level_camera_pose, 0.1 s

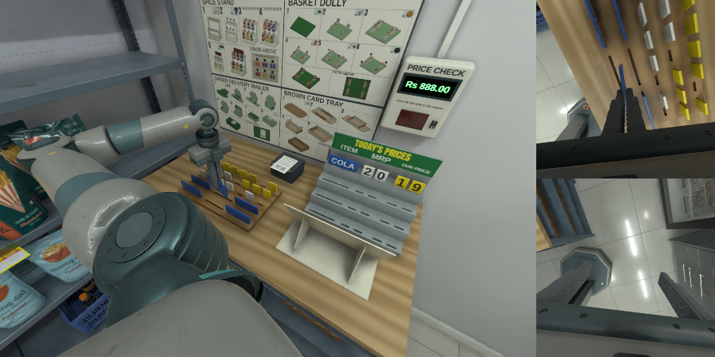R 552 290 -196, 0 100 0, 54 0 -84, 128. L -185 506 565, -1 100 0, 69 0 73, 5. Base. Head 57 41. Camera 640, 0 65 76, 100 0 0
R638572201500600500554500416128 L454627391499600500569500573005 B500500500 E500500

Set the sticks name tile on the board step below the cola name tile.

L460624392499600500582501557000
